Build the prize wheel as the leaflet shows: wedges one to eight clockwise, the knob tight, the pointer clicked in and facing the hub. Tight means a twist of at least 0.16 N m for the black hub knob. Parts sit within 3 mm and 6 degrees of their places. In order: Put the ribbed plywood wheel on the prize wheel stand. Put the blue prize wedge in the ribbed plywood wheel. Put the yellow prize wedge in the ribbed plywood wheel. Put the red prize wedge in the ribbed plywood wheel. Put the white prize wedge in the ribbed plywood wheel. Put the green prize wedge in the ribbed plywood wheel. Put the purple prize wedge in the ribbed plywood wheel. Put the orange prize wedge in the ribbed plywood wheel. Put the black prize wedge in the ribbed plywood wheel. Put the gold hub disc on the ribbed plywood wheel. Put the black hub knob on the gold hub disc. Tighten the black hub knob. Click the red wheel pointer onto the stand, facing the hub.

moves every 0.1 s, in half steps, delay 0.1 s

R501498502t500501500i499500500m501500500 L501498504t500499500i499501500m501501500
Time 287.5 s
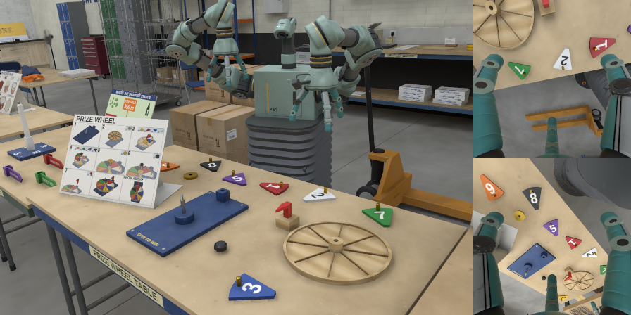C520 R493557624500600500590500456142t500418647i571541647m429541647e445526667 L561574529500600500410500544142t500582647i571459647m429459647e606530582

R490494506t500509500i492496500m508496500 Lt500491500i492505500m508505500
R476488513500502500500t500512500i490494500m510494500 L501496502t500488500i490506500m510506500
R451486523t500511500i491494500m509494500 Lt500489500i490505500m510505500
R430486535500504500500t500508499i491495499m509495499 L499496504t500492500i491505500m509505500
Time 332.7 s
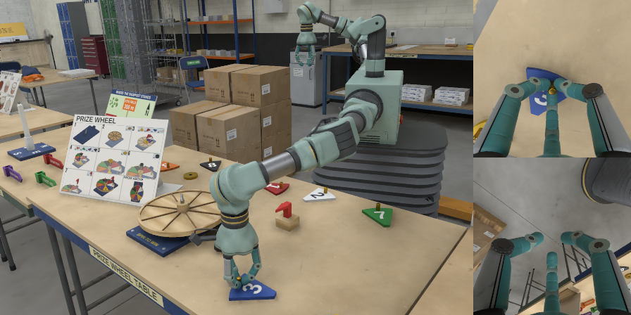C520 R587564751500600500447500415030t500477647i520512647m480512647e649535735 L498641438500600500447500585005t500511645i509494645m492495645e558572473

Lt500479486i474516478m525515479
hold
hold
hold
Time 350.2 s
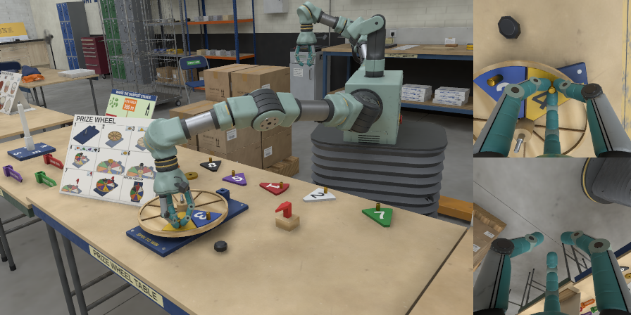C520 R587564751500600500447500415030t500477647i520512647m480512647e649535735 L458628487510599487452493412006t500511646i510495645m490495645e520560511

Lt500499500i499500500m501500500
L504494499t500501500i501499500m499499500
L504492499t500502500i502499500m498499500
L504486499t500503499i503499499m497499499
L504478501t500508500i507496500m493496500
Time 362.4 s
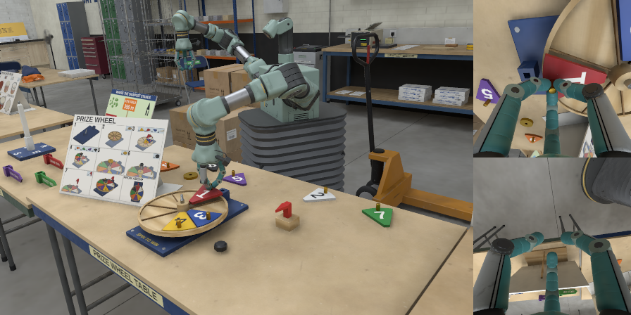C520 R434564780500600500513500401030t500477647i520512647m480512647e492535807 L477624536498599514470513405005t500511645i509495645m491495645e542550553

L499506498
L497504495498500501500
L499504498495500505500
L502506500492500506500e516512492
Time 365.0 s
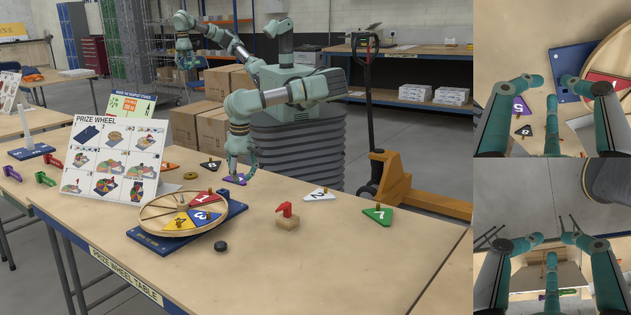C520 R435564780500600500513500401030t500477647i520512647m480512647e492535807 L504620540494600506460503409029t500523646i520488646m481489646e576556548

L569496512499508496500
L557498510
L545498509499504498500e537540501
L539498507499504498500e530512505
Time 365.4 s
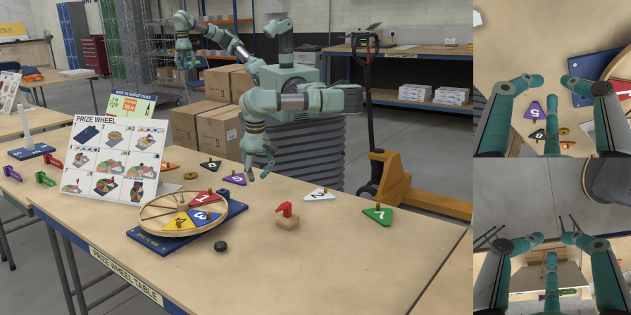C520 R434564780500600500513500401030t500477647i520512647m480512647e492535807 L513620542495600506456503410029t500523646i520488646m481489646e585565547

L539496507499506498500
L541498508
L541498508499504498500e535458517
L541498508498504500500e530452520
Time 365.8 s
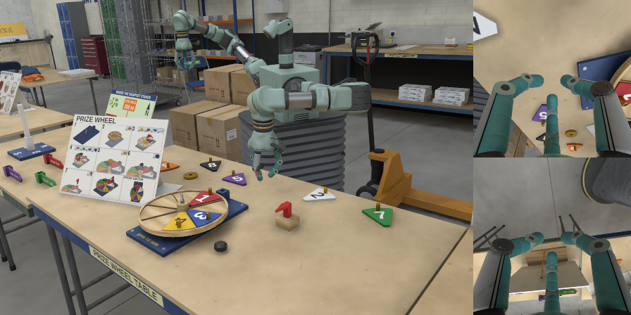C520 R434564780500600500513500401030t500477647i520512647m480512647e492535807 L520620543496600505454503411029t500523646i520488646m481489646e591564549

L561498511498506500500e548438532
L593500516499510498500e573436546
L620502521499514498500e592432563
L632504526496514499500e597438575
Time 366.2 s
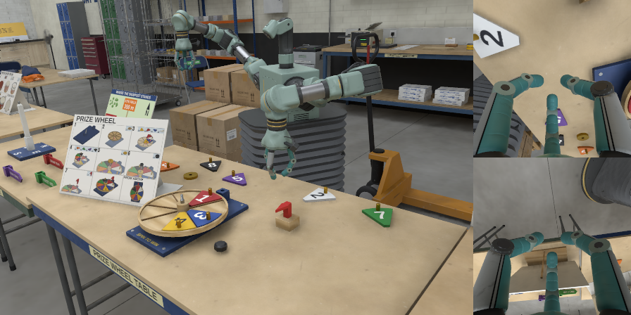C520 R434564780500600500513500401030t500477647i520512647m480512647e492535807 L532620545498600504449502414029t500523646i520488646m481489646e600553555

L634512526496514499500e594452578
L630518525497514497500e588466579
L616526522499514498500
L601534518499512498500
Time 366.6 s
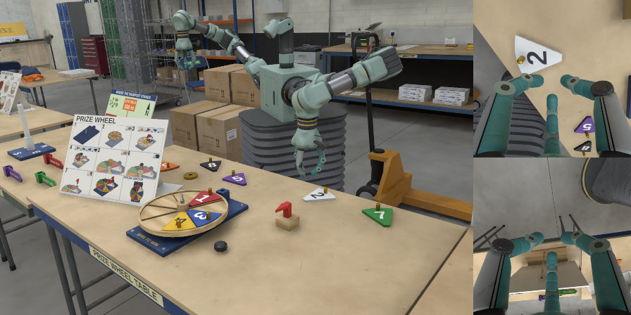C520 R434564781500600500513500401030t500477647i520512647m480512647e492535807 L559624550499600501441500420029t500523646i520488646m481489646e622543573

L575538514499510498500
L551542508
L528536505498504500500
L514524501
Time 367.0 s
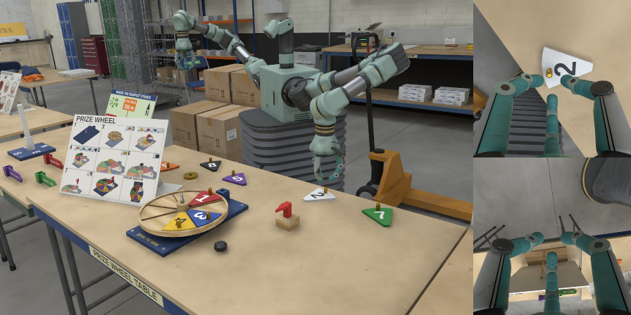C520 R434564780500600500513500401030t500477647i520512647m480512647e492535807 L570632552500600501437500422029t500523646i520488646m481489646e628543578

L506512501
hold
hold
hold
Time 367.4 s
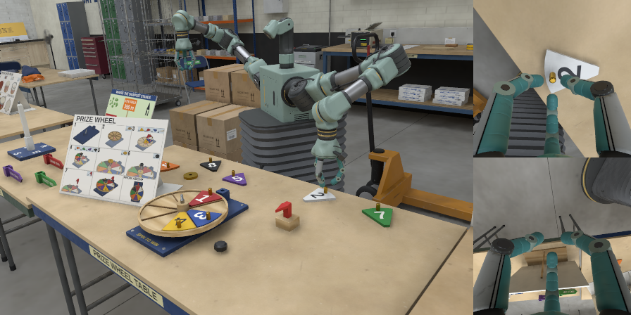C520 R434564780500600500513500401030t500477647i520512647m480512647e492535807 L570633552499600500437500423029t500523646i520488646m481489646e628544578

L500516498t500495500i496502500m504502500
L500532498t500488500i490506500m510505500
L500538498m510506500
L502532500t500496498i495503498m505503498
L502518500t500487493i484510490m516510490
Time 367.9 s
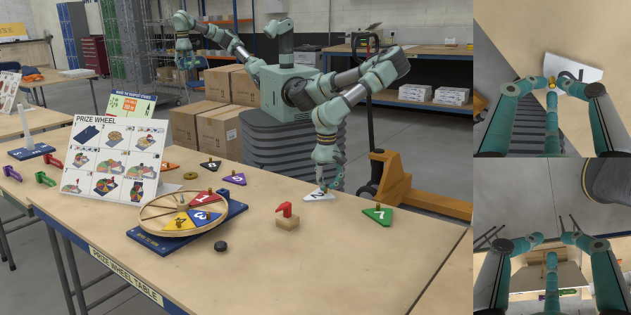C520 R434564780500600500513500401030t500477647i520512647m480512647e492535807 L570638551500600500437500423013t500513647i513492647m488493647e627546576

Lt500483490i478513485m522512485
Lt500479488i474515481m526514481
Lt500477486i472516478m528516478
Lt500476485i471517476m529517476
Li470517476
Li470517475m530517475
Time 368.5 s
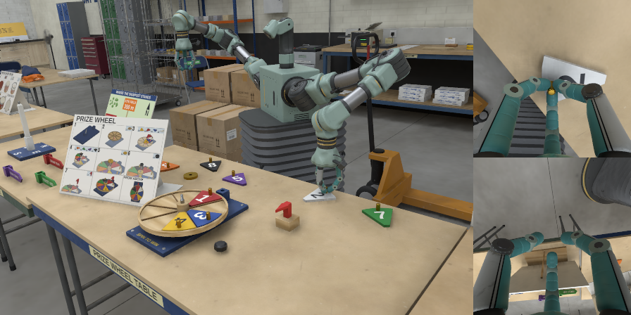C520 R434564780500600500513500401030t500477647i520512647m480512647e492535807 L570641551500600500437500423005t500510645i510495645m491495645e627547575

L502496500
L502482500
L498464500500502498500
L485442494500506498500
L466428486500510498500e485480494
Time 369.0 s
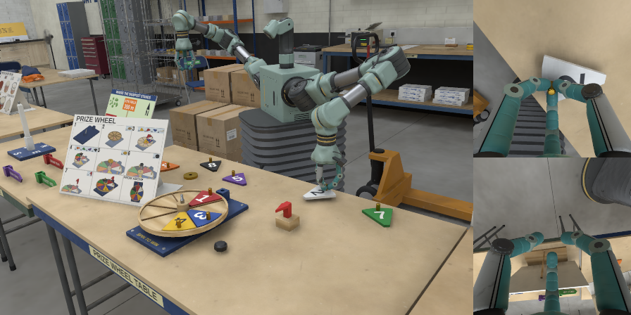C520 R434564780500600500513500401030t500477647i520512647m480512647e492535807 L569635551500600500436501424005t500510645i510495645m491495645e626544576

L437428472500512498500i471516476m529517476e460490468
L410436462502516499500
L389454455503516497500
L380466451501518496500
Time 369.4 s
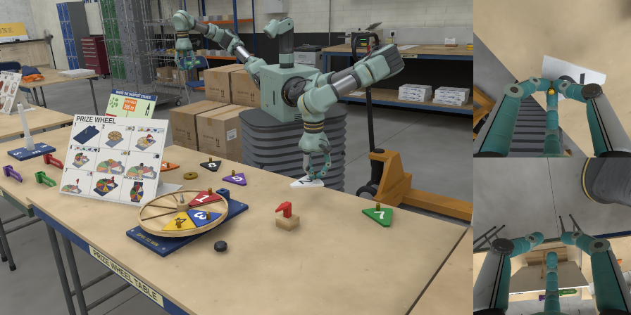C520 R434564780500600500513500401030t500477647i520512647m480512647e492535807 L555623545502600501429502430005t500509645i510494645m490495645e616543568

L378480450501516496500
L382486451500516498500e396552428
L401492460500514500500t500478486i471516477m529516477e414564440
L423494469500510500500e431560455
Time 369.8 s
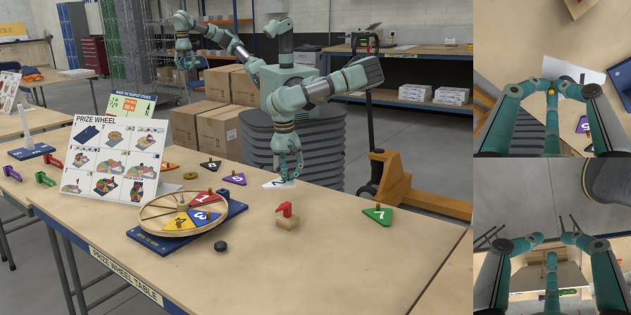C520 R434564780500600500513500401030t500477647i520512647m480512647e492535807 L535621536505600502423505437005t500509645i510494645m490495645e601548557

L438496475500508500500
L444496478500508500500
L445498479498508500500
L446498477498508500500e436486491
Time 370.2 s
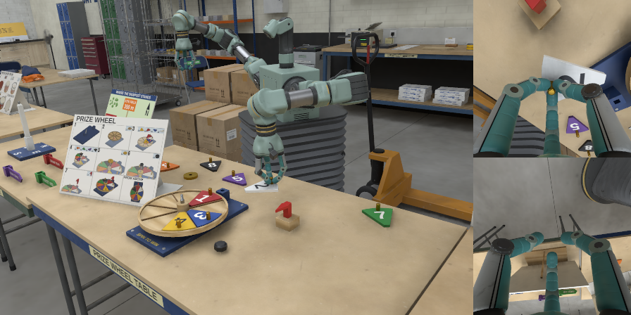C520 R434564780500600500513500401030t500477647i520512647m480512647e492535807 L523621531506600502419506441005t500510645i510494645m491495645e589557550

L445498479500508500500e430460500
L445496479500508500500e425450505
L436498476500508500500e409448509
L416498465500512500500i472516478m528516477e382454513
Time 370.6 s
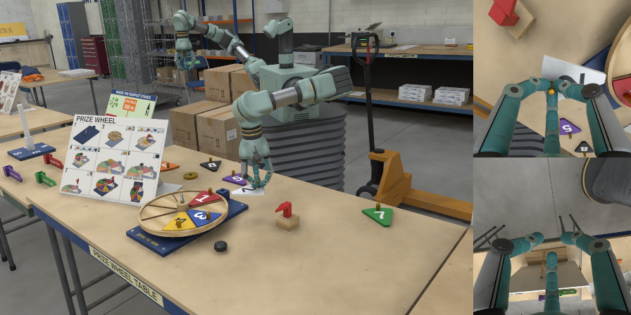C520 R434564780500600500513500401030t500477647i520512647m480512647e492535807 L511621526507600502416507446005t500510645i510494645m491495645e572550549

L399500459500514500500
L397502459498514500500
L411506466498512500500
L432506473
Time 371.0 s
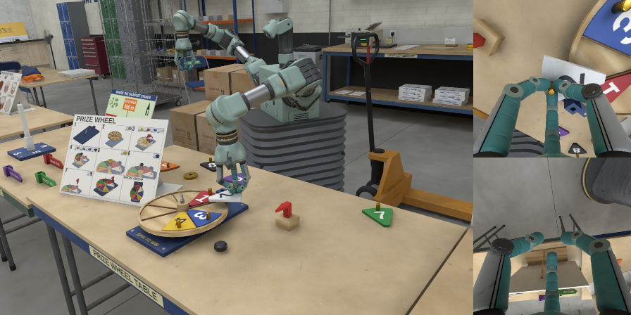C520 R434564780500600500513500401030t500477647i520512647m480512647e492535807 L493622519509600501412509453005t500510645i510494645m491495645e548547552

L453506481500506502500
L472506489
L485504494
hold
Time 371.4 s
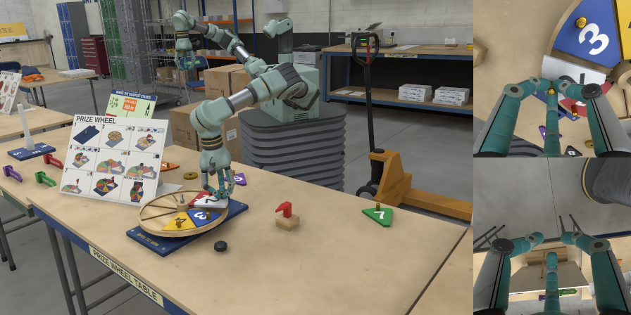C520 R434564780500600500513500401030t500477647i520512647m480512647e492535807 L486623516509600501411508455005t500510645i510494645m491495645e539549554

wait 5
L504496501
hold
hold
hold
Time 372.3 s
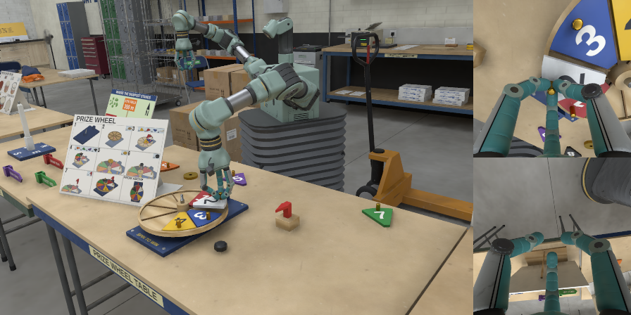C520 R434564780500600500513500401030t500477647i520512647m480512647e492535807 L486624516509600501411508455005t500510645i510494645m491495645e538549554

L502504500i472515478m529515478
L502512500501502502500
L502516500
L500512502
L496506501500500502500t500479487
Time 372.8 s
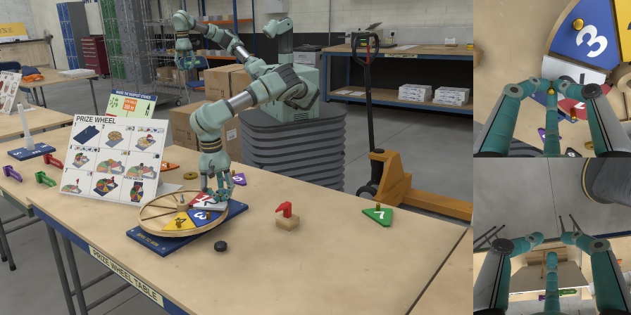C520 R434564780500600500513500401030t500477647i520512647m480512647e492535807 L486626516508600501410507456005t500509645i510494645m491494645e538551554

L493502502499500504500
L498504501500500508500
L501506502500500510500i472515479m528515478
L506506501499500512500t500480487i473514479
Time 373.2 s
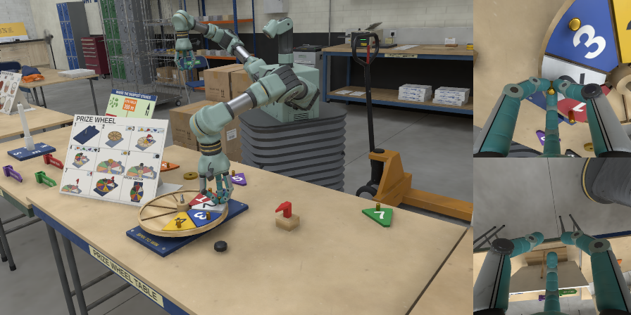C520 R434564780500600500513500401030t500477647i520512647m480512647e492535807 L484627516505600501410505456005t500509645i510494645m491494645e540552553

L508506502500500510500m527515479
Lt500480488i473514480
L503500503499498504500
hold
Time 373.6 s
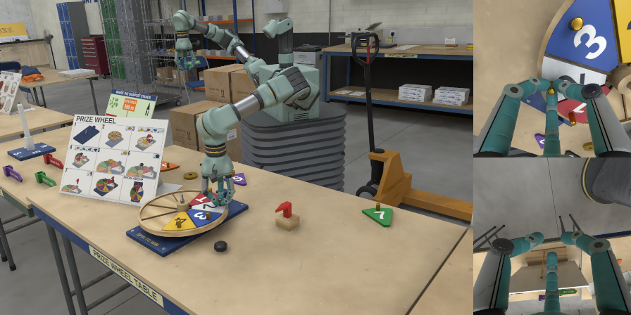C520 R434564780500600500513500401030t500477647i520512647m480512647e492535807 L485629516499600501410500456005t500509645i510494645m491494645e544552551

hold
Lt500481488i474514480m526514480
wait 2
Li475514482m525514481
hold
L501498502
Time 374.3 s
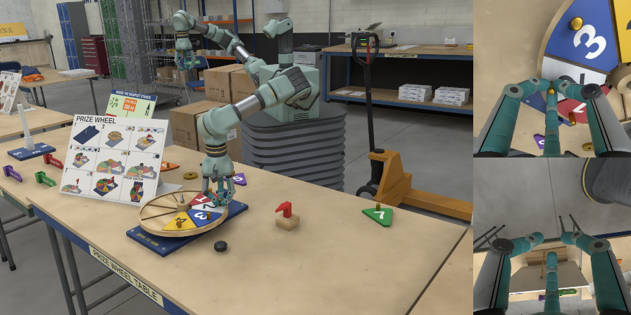C520 R434564780500600500513500401030t500477647i520512647m480512647e492535807 L485629516499600500410499455005t500509645i510494645m491494645e544552551

Lt500482489i474514481
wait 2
Lt500490495i486507492m514507492
L502496500t500499500i499500500m501500500
Lt500501500i501499500m499499500
L502492500t500503500i502499500m498499500
L501486502t500504499i503499499m497499499
L504478501t500509500i507496500m493496500
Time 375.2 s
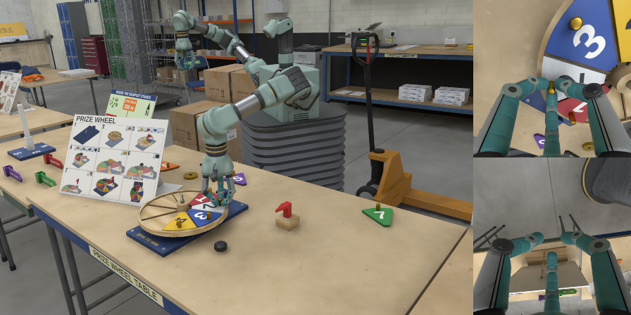C520 R434564780500600500513500401030t500477647i520512647m480512647e492535807 L485628516499600500410499455011t500512646i512492646m488493646e544552551

L512470501500502500500t500509501i508496501m493496501
L524466502500504500500t500507501i506497501m494497501
L553472502500508500500
L584480502500512500500t500502500e584498485
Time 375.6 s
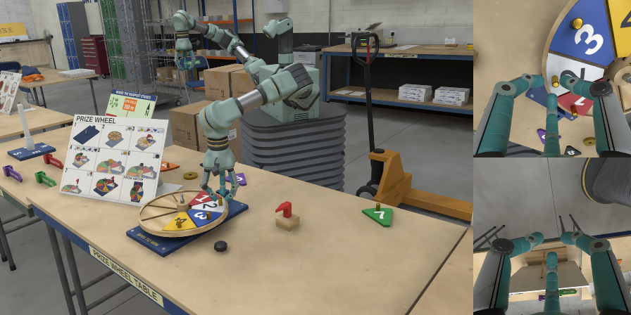C520 R434564780500600500513500401030t500477647i520512647m480512647e492535807 L487623516499600500410499457027t500522646i519489646m482489646e546550552

L609488501500516500500m499499500e609508483
L619490502500518498500e621524486
L612494504500518498500e611534490
L598496503500516498500e596540494
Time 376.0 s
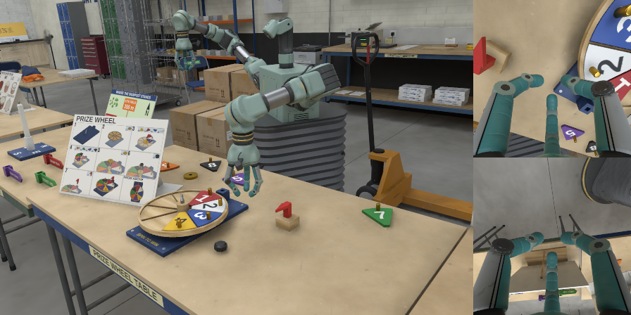C520 R435564780500600500513500401030t500477647i520512647m480512647e492535807 L509621516498600500405499468030t500523646i520489646m480488646e572553548

L583498504500514498500e578530500
L578496502500512498500e564510507
L582496503500512498500e562484517
L590496503500514498500e564466526
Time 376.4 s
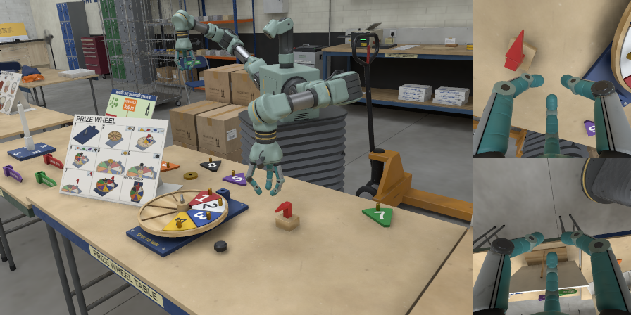C520 R434564780500600500513500401030t500477647i520512647m480512647e492535807 L523621517499600501403499476030t500523646i520489646m480488646e586556550

L596496504500514498500e563460530
L608498503500516498500e562446540
L627498504500520498500e571444548
L641498503500522498500
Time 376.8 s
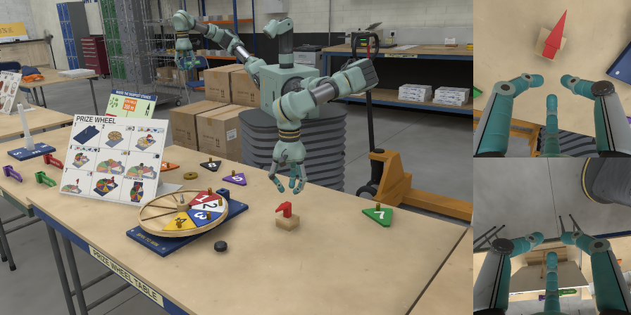C520 R434564780500600500513500401030t500477647i520512647m480512647e492535807 L540621517499600501401499485030t500523646i520489646m480488646e596549554

L647500505500522500500
L649504505500522500500
L649506503500522498500
L645512504500524498500
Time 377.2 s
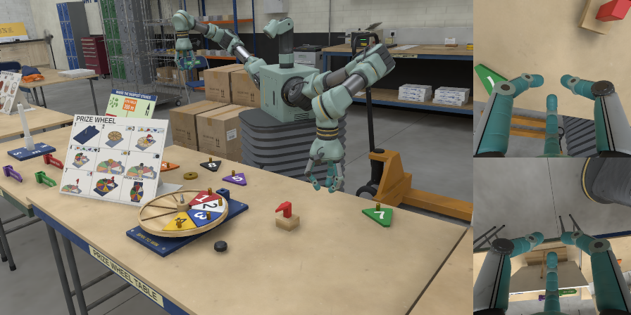C520 R434564780500600500513500401030t500477647i520512647m480512647e492535807 L567622517499600500400499499030t500523646i520489646m480488646e611541565

L641516503500524498500
L629524504500522500500
L615528503500518500500e546518532
L588534503500514500500e535524519
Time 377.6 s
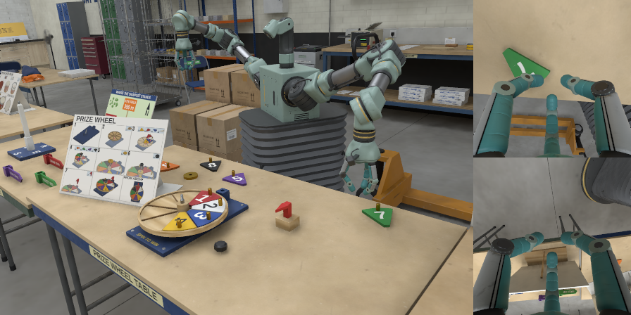C520 R434564780500600500513500401030t500477647i520512647m480512647e492535807 L594626518499600501401499515030t500523646i520489646m480488646e624541576

L561536502499510498500e523524508
L535532500499506498500
L518524500
L508512502
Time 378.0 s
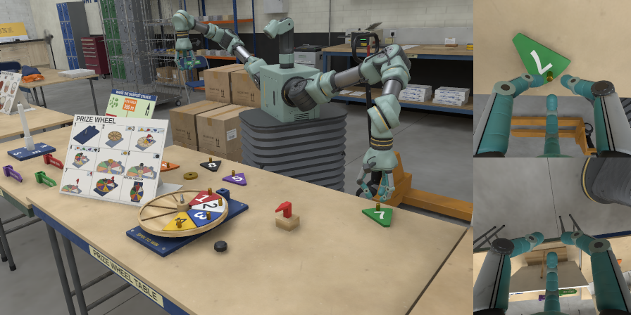C520 R434564780500600500513500401030t500477647i520512647m480512647e492535807 L602633518500600500402500520030t500523646i520489646m480488646e628545577

L503504503
hold
hold
L500500500
L500514498t500492500i492504500m507505500
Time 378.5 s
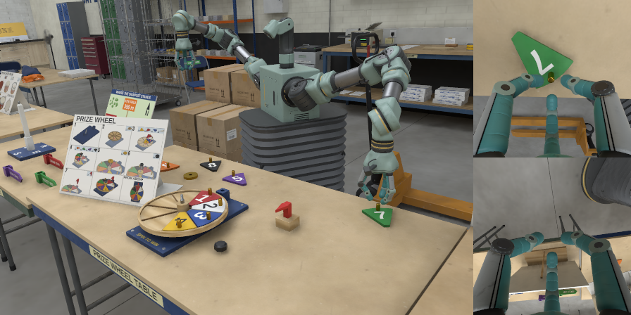C520 R434564780500600500513500401030t500477647i520512647m480512647e492535807 L603634518500600500402500520030t500523646i520489646m480488646e628545577

L501530496t500489500i490506500m510506500
L502536499t500489500i490506500
L502532499t500494497i491505495m509505495
L502518500t500498500i497501500m503501500
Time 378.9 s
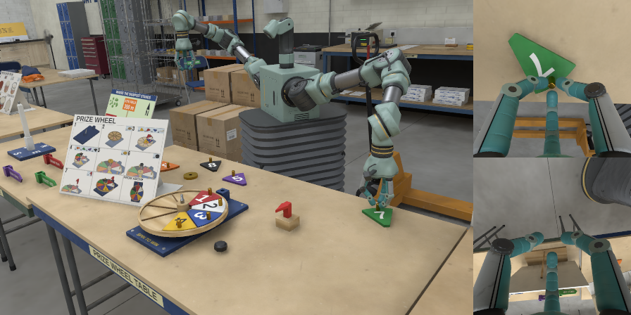C520 R434564780500600500513500401030t500477647i520512647m480512647e492535807 L603639518500600500402500520010t500513646i511494647m489493647e627548575

Lt500493497i491505495m509505495
Lt500484493i482511489m519511489
Lt500475485i471518476m529518476
Lt500478486i473516478m527516478
Lt500481488i476515482m524515482
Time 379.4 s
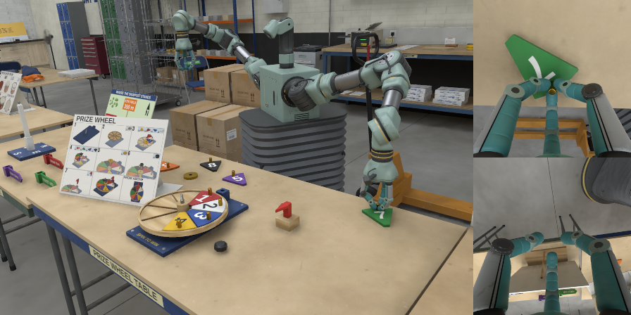C520 R434564780500600500513500401030t500477647i520512647m480512647e492535807 L603640517500600500402500520005t500511646i509494646m491494646e627549574

Li478514483m523514483
L501496502t500485491i481513486m519513486
L501482502500498500500t500487493i484511489m516511489
L500462502500494500500t500489494i487509491m514510491
L490434500500482500500m513509491
L475416500502470500500
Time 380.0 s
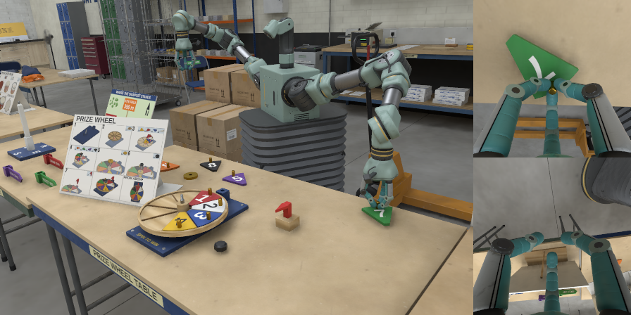C520 R434564780500600500513500401030t500477647i520512647m480512647e492535807 L603638518500600500402500518006t500512646i509495646m491494646e627547575

L445406499502458500500
L414410498504450501500e462460489
L388424496504446501500t500488493
L373444496504446501500t500487493i485510490m515510490
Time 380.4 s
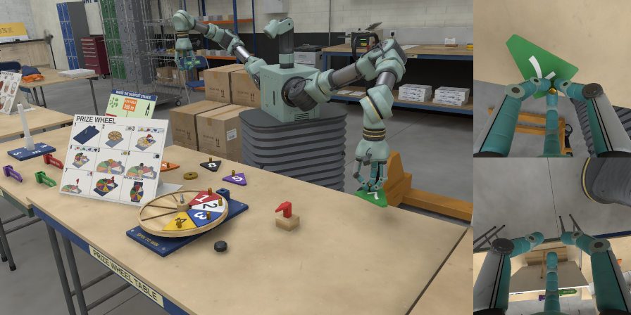C520 R434564780500600500513500401030t500477647i520512647m480512647e492535807 L593622517500600501400500494006t500512646i509495646m491494646e623539576

L367460497501446502500t500485491i483511488m517512488
L363472496501446502500t500482490i480513486m519513486
L363482498503446503500t500482489i479513485m520514485
L361488497503446503500
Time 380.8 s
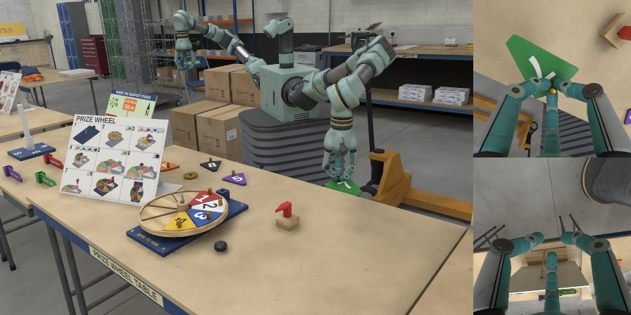C520 R434564780500600500513500401030t500477647i520512647m480512647e492535807 L569614516499600503408500461006t500512646i509495646m491495646e611536568

L361494497501444504500e424526449
L361494495501444504500e421530450
L361494497501444504500
L361492497501446504500t500481489i480514484m521514484
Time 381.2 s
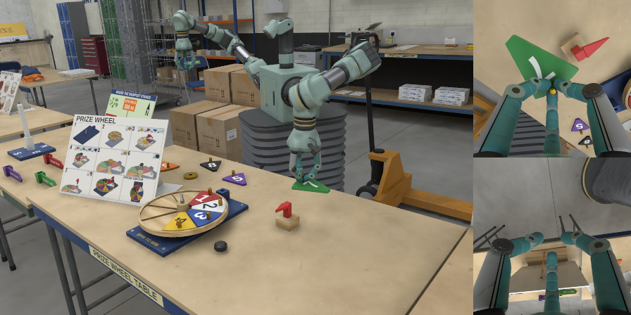C520 R434564780500600500513500401030t500477647i520512647m480512647e492535807 L543613515496600504427500431006t500511646i509495646m491495646e597539559

L363490498501446504500
L367488497499446504500
L379486498499452504500
L395486499499460504500
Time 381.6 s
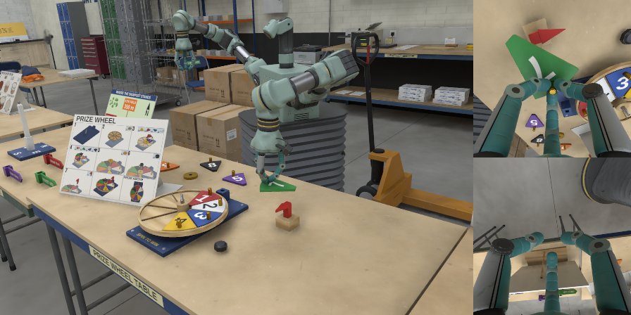C520 R434564780500600500513500401030t500477647i520512647m480512647e492535807 L517611514494600503455500411006t500511646i509495645m491495645e578542553

L416488498499470504500
L436490499499480504500
L459492500499490504500
L477492501t500483491i483513488m518513487
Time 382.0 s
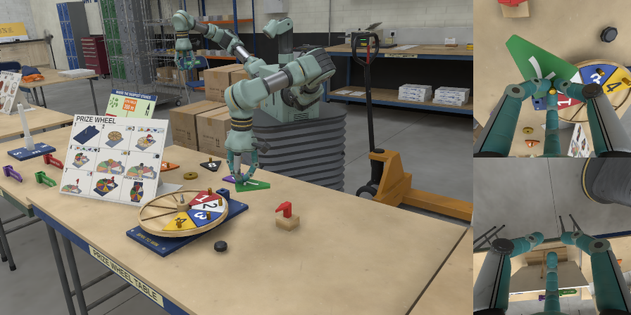C520 R434564780500600500513500401030t500477647i520512647m480512647e492535807 L500610514492600501475499403005t500511646i509495645m491495645e562540553

L489494502t500487493i487511491m514511491
hold
hold
Li487510491m513510491
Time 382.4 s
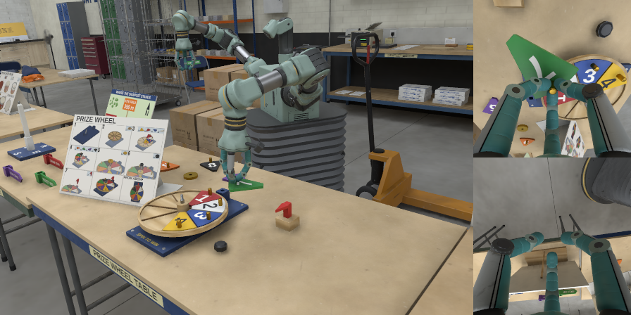C520 R434564780500600500513500401030t500477647i520512647m480512647e492535807 L496609514491600501477499403006t500512646i509495646m490495646e559540553

hold
hold
Lt500487493i488510492m512510491 B497504494
B492511482
B487519469
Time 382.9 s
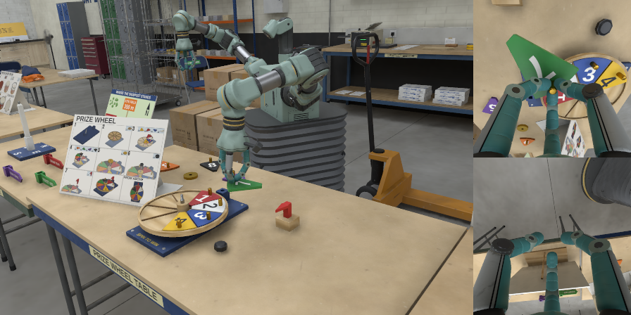C520 R436565782501600500512500401030t500477647i520512647m480512647e494535807 L494609514491600501475499403006t500512646i509495646m490495646e559540553

B482526458
B478533448
B475539439
B472543432
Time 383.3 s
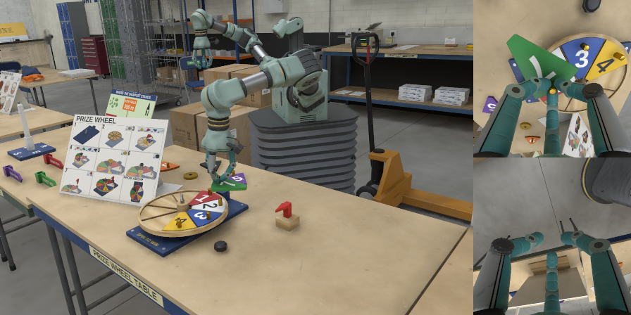C520 R466564789500600500496500400030t500477647i520512647m480512647e528535805 L481609516491600502460499408006t500512646i509495646m490495646e549540543

B470546427
B470549425
B470549424
B470548425
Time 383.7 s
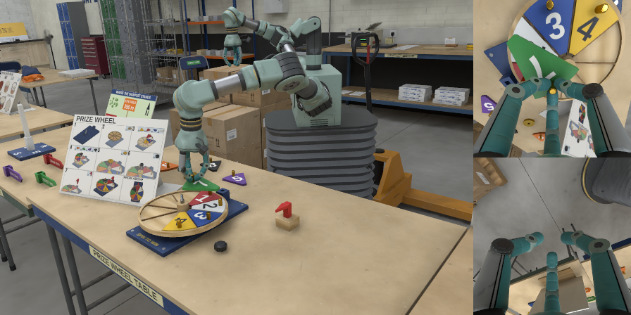C520 R503564791500600499476499403030t500477647i520512647m480512647e561535796 L463609520492600504443499418006t500512646i509495646m490495646e538540535

B471545429
B473541435
B476536443
B480530452
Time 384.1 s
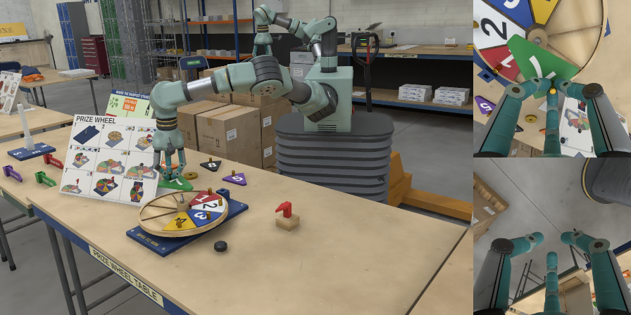C520 R545564784500600500455500411030t500477647i520512647m480512647e607535773 L445610529493600506426499433006t500512646i509495646m490495646e519540527

B485523463
B490515475
Lt500486492m512511492 B495507488
hold
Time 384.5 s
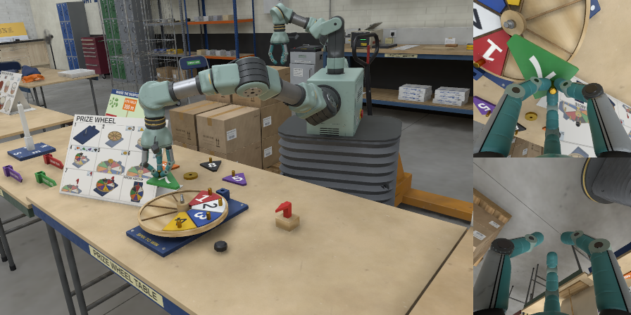C520 R558564779500600500448500415030t500477647i520512647m480512647e620535764 L439610533494600506421499439006t500512646i509495646m490495646e512540525

hold
hold
hold
hold
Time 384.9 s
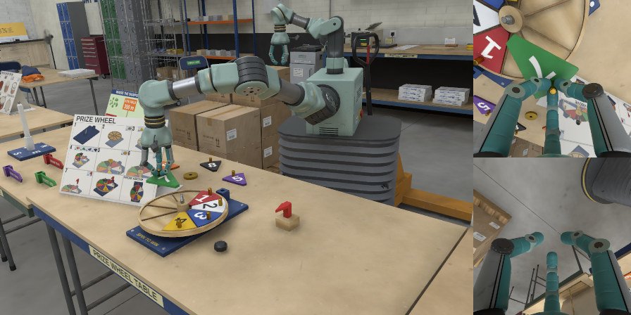C520 R558564780500600500448500415030t500477647i520512647m480512647e621535764 L439609534494600506421499439006t500512646i509495646m490495646e512540525

hold
hold
hold
L495500505
